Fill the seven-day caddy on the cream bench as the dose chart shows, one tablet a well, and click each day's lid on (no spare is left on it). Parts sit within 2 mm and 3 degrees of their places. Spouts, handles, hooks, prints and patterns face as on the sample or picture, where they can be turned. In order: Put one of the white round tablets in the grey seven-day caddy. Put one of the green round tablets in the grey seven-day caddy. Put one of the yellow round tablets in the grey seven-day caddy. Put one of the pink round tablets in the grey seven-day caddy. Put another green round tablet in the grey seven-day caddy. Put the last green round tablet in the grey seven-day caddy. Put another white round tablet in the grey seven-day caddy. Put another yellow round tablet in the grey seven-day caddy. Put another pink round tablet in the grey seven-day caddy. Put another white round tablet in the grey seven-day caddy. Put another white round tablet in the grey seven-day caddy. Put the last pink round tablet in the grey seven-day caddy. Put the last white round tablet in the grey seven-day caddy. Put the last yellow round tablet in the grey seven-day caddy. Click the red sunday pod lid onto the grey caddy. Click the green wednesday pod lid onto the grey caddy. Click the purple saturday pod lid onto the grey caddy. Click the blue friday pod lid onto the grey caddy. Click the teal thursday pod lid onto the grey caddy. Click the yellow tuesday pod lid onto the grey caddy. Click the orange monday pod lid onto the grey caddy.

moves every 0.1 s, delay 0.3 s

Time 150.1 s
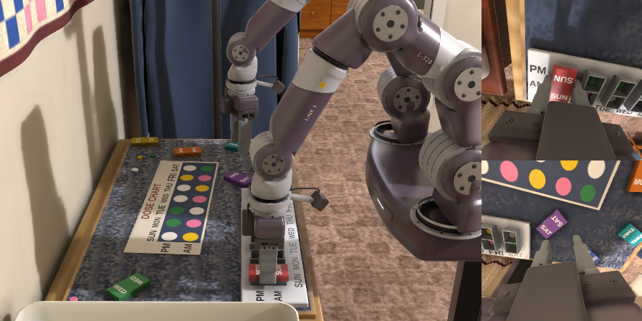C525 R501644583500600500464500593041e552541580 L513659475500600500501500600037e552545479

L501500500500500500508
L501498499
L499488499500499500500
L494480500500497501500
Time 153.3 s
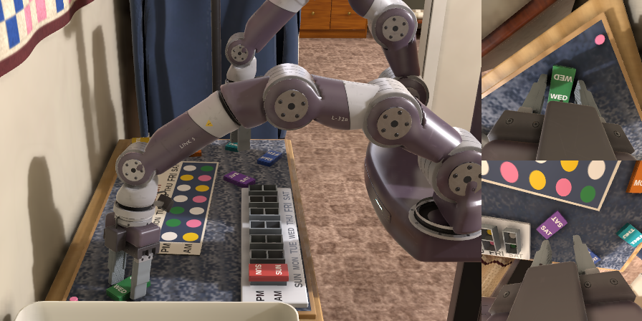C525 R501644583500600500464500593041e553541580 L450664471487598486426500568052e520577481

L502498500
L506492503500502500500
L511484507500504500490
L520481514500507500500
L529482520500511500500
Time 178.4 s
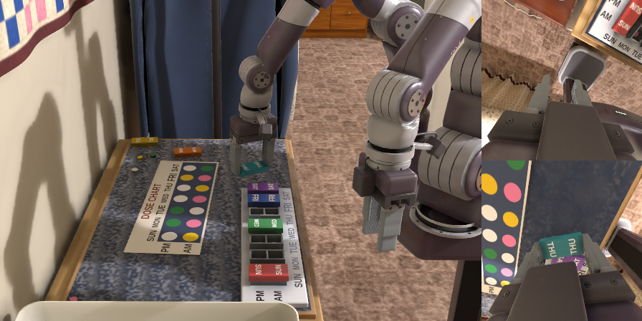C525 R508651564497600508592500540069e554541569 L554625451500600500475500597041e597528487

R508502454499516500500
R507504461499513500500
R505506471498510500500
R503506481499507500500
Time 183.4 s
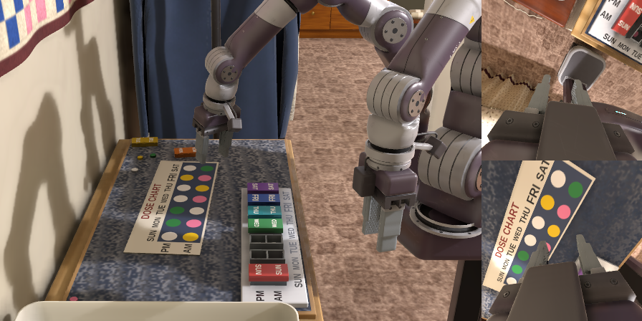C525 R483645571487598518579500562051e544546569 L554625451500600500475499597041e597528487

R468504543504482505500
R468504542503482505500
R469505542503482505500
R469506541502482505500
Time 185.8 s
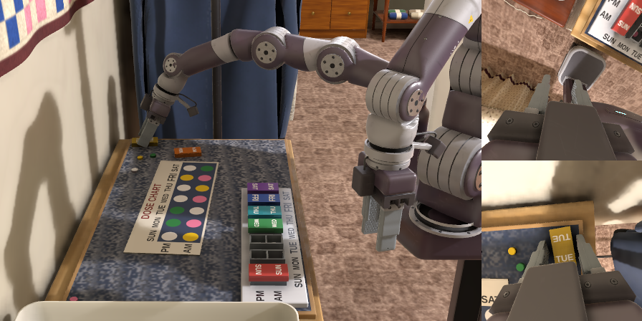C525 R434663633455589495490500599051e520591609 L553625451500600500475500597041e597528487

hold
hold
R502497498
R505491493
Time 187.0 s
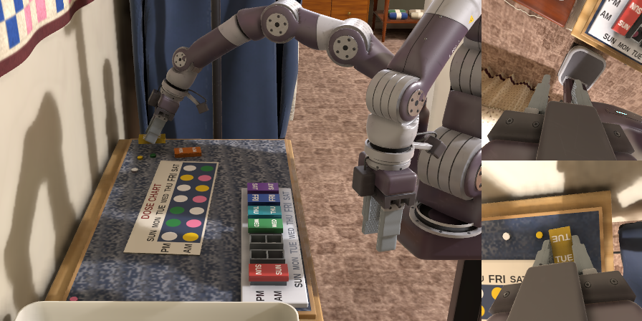C525 R442655619454589496491500600036e526571601 L554625451500600500475500597041e597528487

R529493452500501499500
R528494453
R528495452499501499500
R528495452
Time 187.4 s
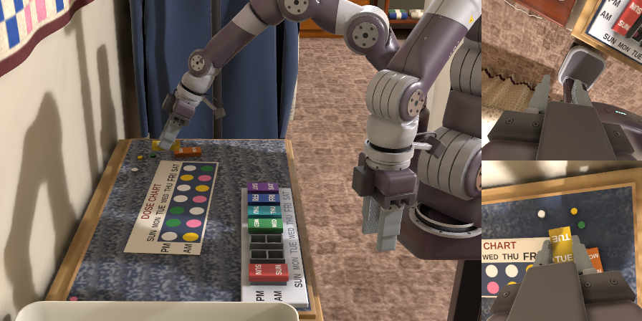C525 R454651599454589497492500600036e534557590 L553625451500600500475500597041e597528487

R528496452499501500500
R528496452
R528496451
R528497451500501499500e520495477
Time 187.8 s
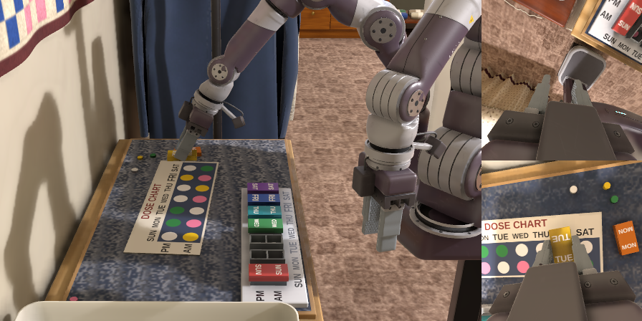C525 R466649579455589497494500600036e541549579 L553625451500600500475500597041e597528487

R529499451
R529500452499501500500
R529499452499501500500
R529500452
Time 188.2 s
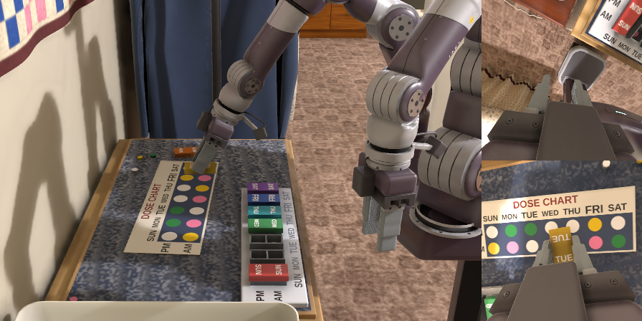C525 R478648559454589498495500600036e550544569 L554625451500600500475500597041e597528487

R528501452499501499500
R528501452
R528502453499501500500
R528503453499501500500
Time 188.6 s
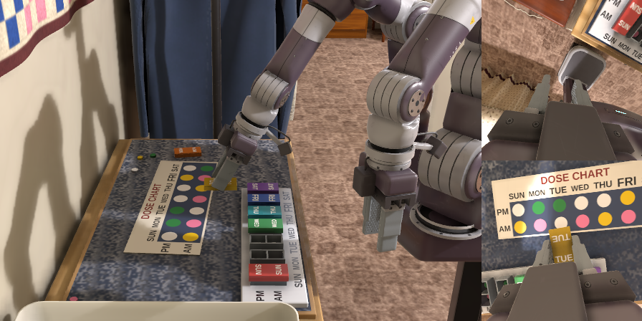C525 R489648541454589499497500600036e560546561 L554625451500600500475500597041e598529488

R527504454
R525505458500501499500
R521506464
R515508474
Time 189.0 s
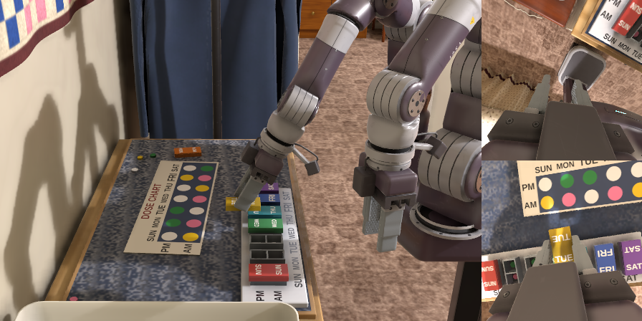C525 R502649519454589500499500600036e565549553 L554625451500600500475500597041e598529488

R509509484499500500500
R504506493
hold
hold
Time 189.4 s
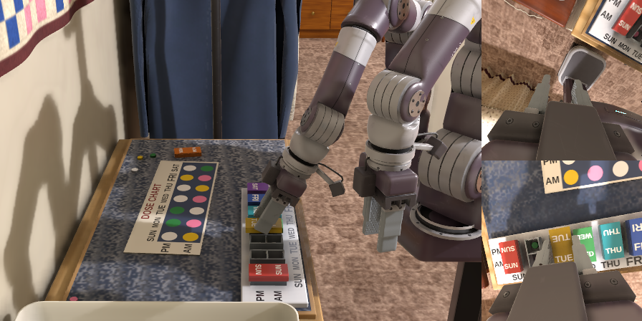C525 R511651505455589501500499600036e567552544 L554625451500600500475500597041e598529488

hold
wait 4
R500501502
R499503502500501500500
R500504501
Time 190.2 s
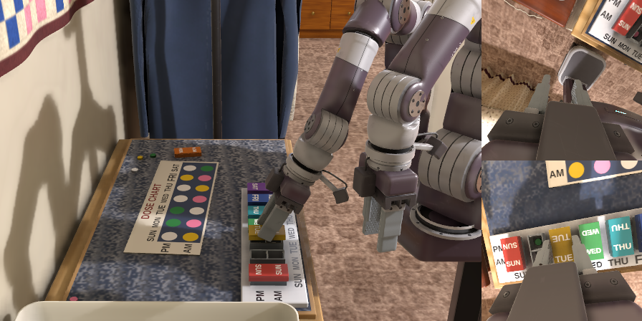C525 R512653502455589500500500600036e567554543 L554625451500600500475500597041e598529488

R500504501
R500504501
R500504501
R501504501
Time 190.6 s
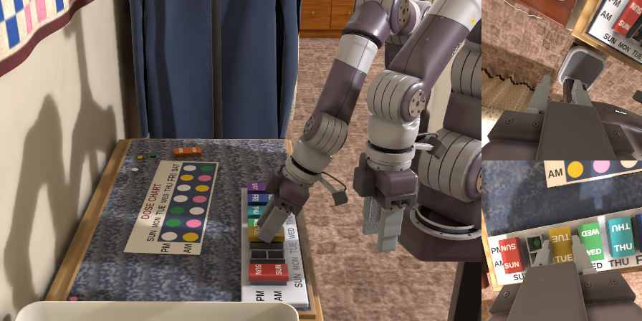C525 R512654502455589501501500600036e567554542 L554625451500600500475500597041e598529488

R501503501
hold
R500500501
hold
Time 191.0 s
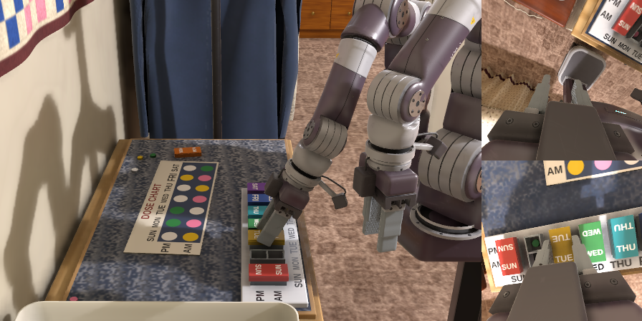C525 R512656502455589500501500600036e566555542 L554625451500600500475500597041e598529488

hold
R500504501
R500509501
R501511501
R500512501
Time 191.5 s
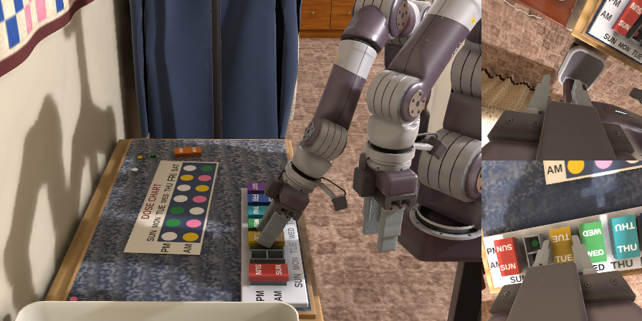C525 R512657502455589500501500600036e566556541 L554625451500600500475500597041e598529488

R500508501
R500504501
R500502501
R500501501499500499510
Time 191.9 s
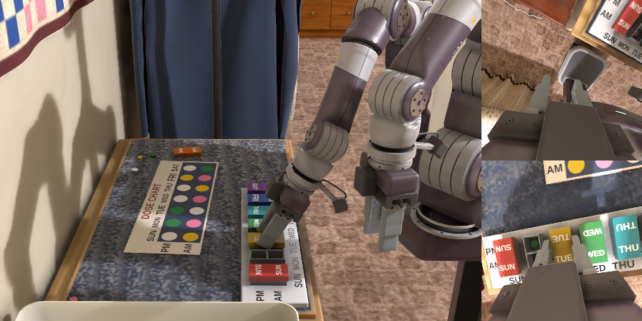C525 R512658502454589500501500600036e566557541 L554625451500600500475500597041e597529487

R500500501499500499508
hold
hold
R501498501
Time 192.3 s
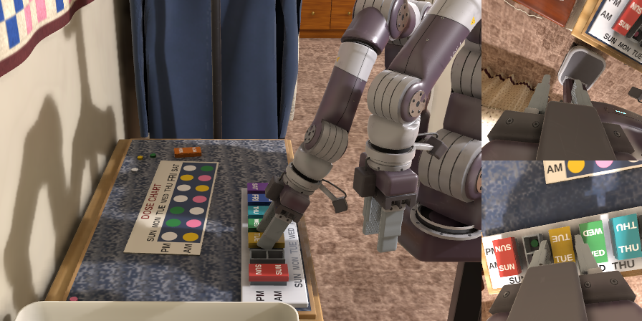C525 R512658502454589500501500600046e566557541 L554625451500600500475499597041e598529488

R501488502
R499477505500500499500
R493473517500499498500
R488476531500498496507
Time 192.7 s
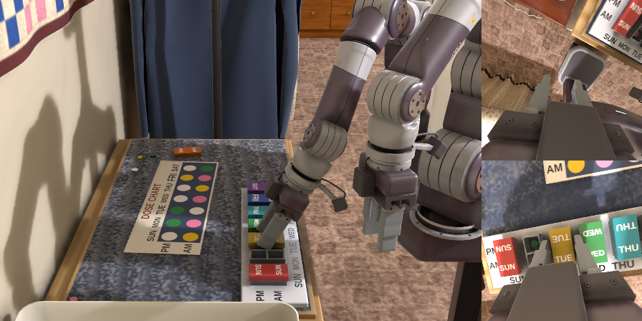C525 R512657502455589500501500600044e566556541 L554625451500600500475500597041e598529488

R483482543501498495500
R481488549501498495500
R480493551501499496500
R479496551501499496500
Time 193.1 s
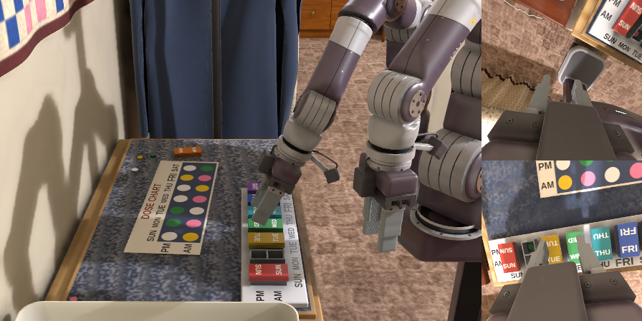C525 R508647511458591499499501600051e567549549 L554625451500600501475499597041e598529488

R479499552501498495500
R480501551501498495500
R479502552501499496500
R479502552501499496500
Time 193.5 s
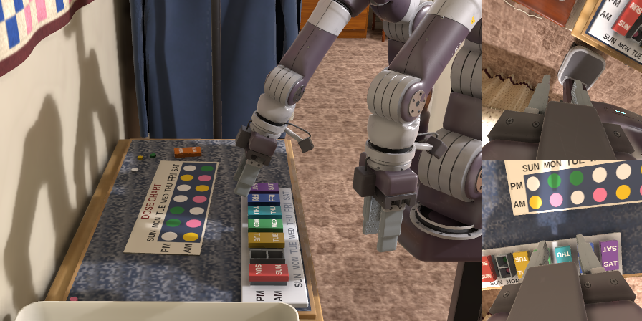C525 R500644532465594498496501600051e564543559 L554625451500600501475499597041e598529488

R480503552501498495500
R480505553501498495500
R480506552502499496500
R480507551502499496500
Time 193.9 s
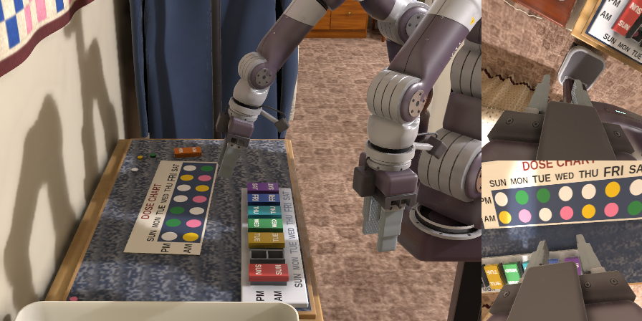C525 R491645553472596497493501600051e558542567 L554625451500600501475499597041e598529488

R480507551502498495500
R481508551501498495500
R481509551501498496500
R481510551502498496500
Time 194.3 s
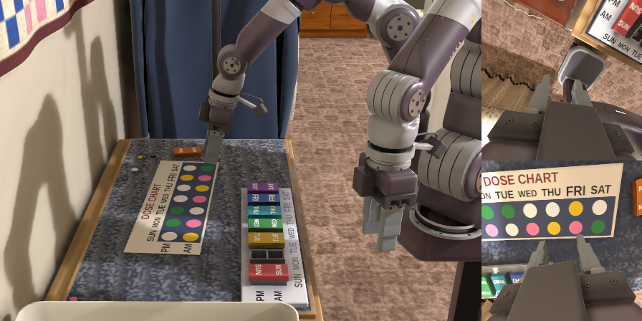C525 R482647575479598497491501600051e549546576 L554625451500600500475499597041e598529488

R480511551502499496500
R481513549502499496500
R483514544502499496500
R486515537501499496500
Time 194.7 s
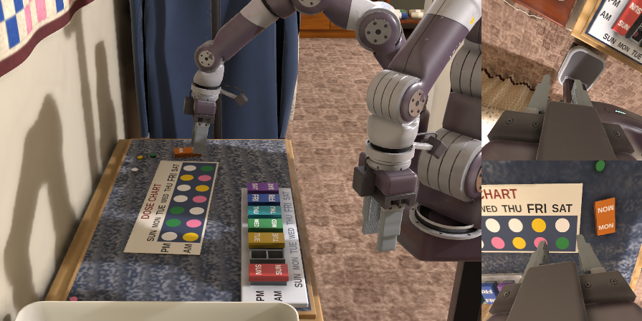C525 R473651596486599497487501599051e539554586 L554625451500600500475499597041e598529488

R491515526501499498500
R495514517501499499500
R497507508
R500502502501500500500
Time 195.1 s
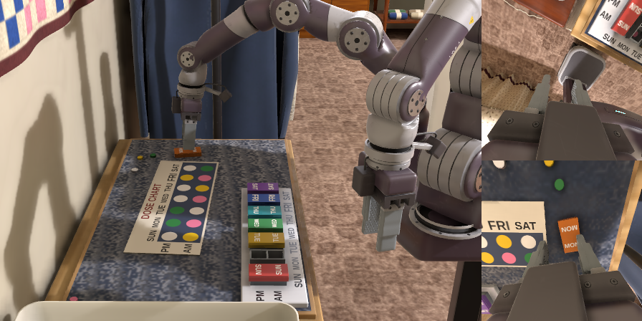C525 R466658614492600497486501599051e530565596 L553625451500600500475500597041e598529488

hold
hold
hold
hold
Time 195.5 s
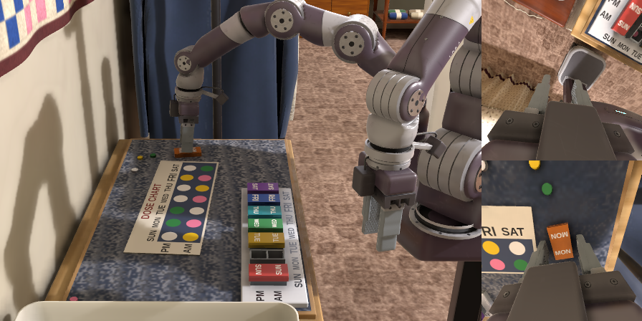C525 R465660617493600498485501599051e527570599 L553625451500600500475500597041e598529488

hold
R501499499
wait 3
R501506499
R502511499500499500500
R501510499
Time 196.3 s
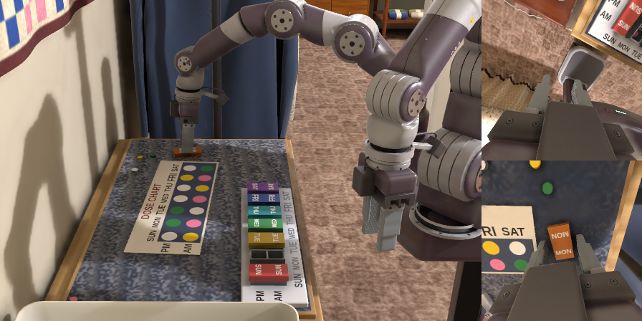C525 R465661617493600499485500599051e527570599 L553625451500600500475500597041e598529488

R501504499
hold
hold
hold
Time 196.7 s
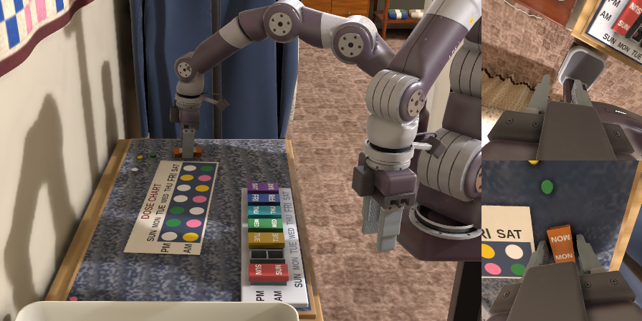C525 R465665616493600498484500599051e526572599 L553625451500600500475500597041e598529488

R500499500501500500478
hold
R501499500500500500500
hold
R503495496
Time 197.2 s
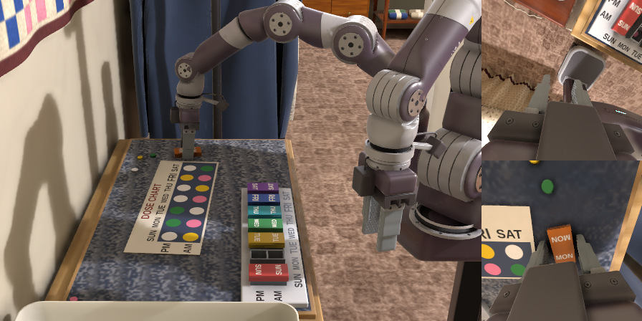C525 R465665616493600499484500599043e526572599 L553625451500600500475500597041e598529488

R505488488
R509484476500501500490
R514485464
R517487455500502500500
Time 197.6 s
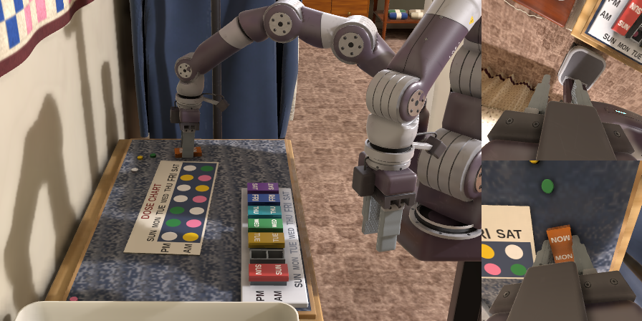C525 R466664616493600499484500599036e527571598 L553625451500600500475500597041e598529488

R519488450
R520490447499502499500
R521492446499502499500
R521493447499502499500
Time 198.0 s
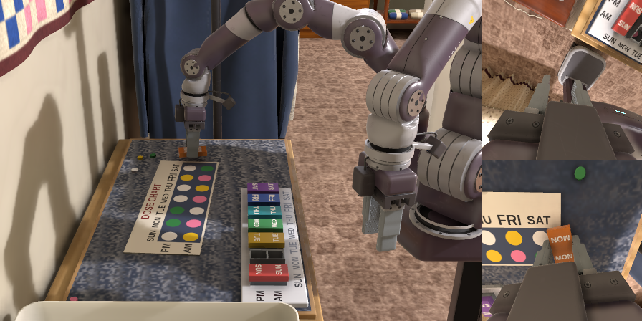C525 R470659604493600500485499599036e531562590 L554625451500600500475500597041e598529488

R520493447
R521495446499502500500
R521495446499502500500
R521496446499502499500
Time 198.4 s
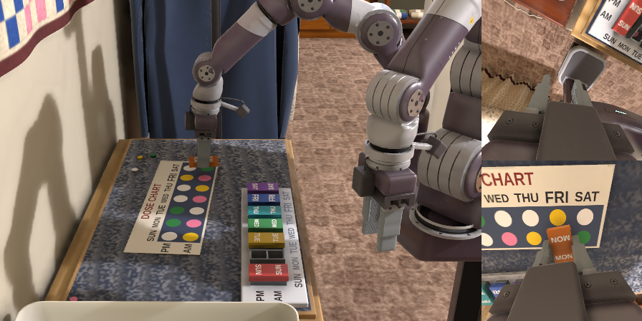C525 R478655582493600500489499599036e538554578 L553625451500600500475500597041e598529488

R520496446499502499500
R520496447
R520497446499502500500
R520498447
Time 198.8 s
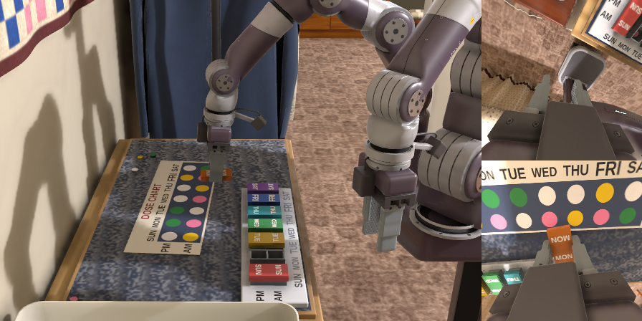C525 R487653559493600500491499600036e544550567 L554625451500600500475500597041e598529488

R521498446499502499500
R521499446498502499500
R520499446498502500500
R520500446499502500500
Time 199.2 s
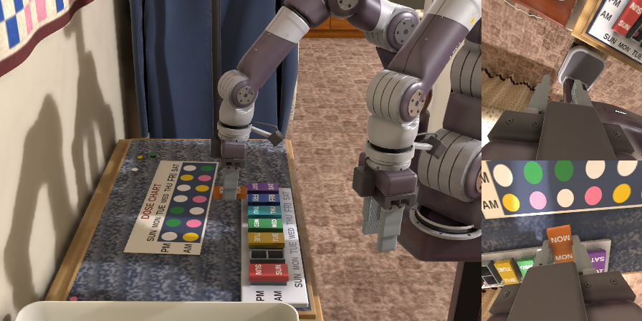C525 R496652534492600501494499600036e548549557 L554625451500600500475500597041e598529488

R520500447499502499500
R519501449
R517503455499501500500
R514504464499502500500
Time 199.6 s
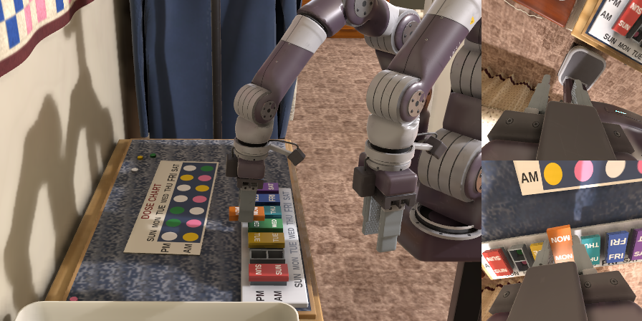C525 R504651511493600501497499600036e551552545 L554625451500600500475500597041e598529488

R510506475
R505505485
hold
hold
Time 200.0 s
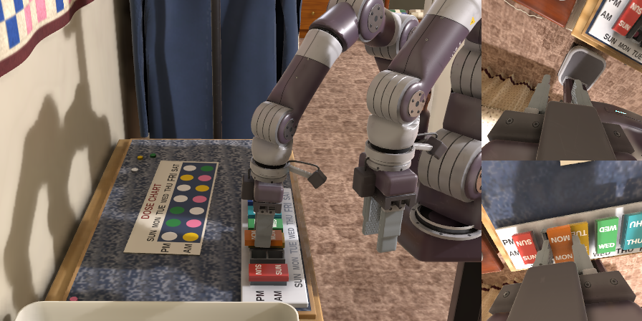C525 R512653492493600501500499600036e554556535 L554625450500600500475500597041e598529488

hold
hold
hold
hold
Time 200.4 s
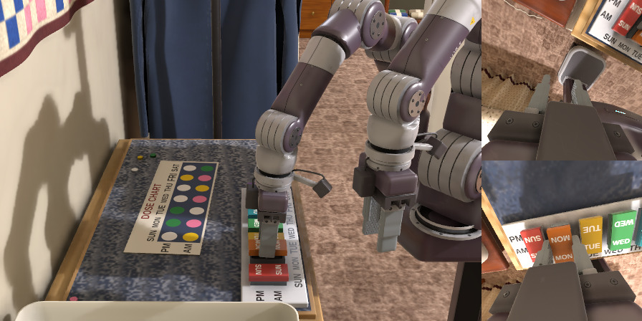C525 R513654488493600500500500600036e554558532 L554625451500600500475500597041e598529488

R501500502
hold
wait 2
R500501501
R499503501
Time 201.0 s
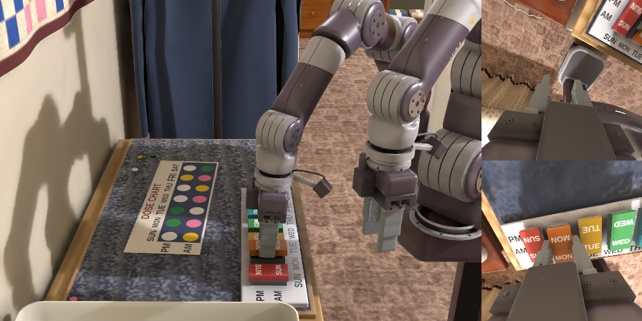C525 R513654488493600500500500600036e554558533 L554625451500600500475500597041e598529488

R500504501
R500503501
R501503501
R501503501
R501504501
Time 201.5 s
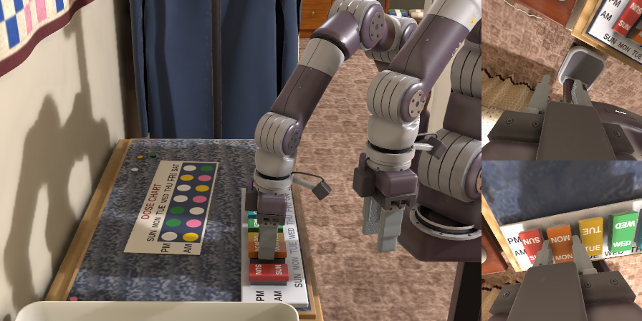C525 R513656488494600500500500600036e553559532 L554625451500600500475499597041e598529488

R500503501
R500501501
R500500501
hold
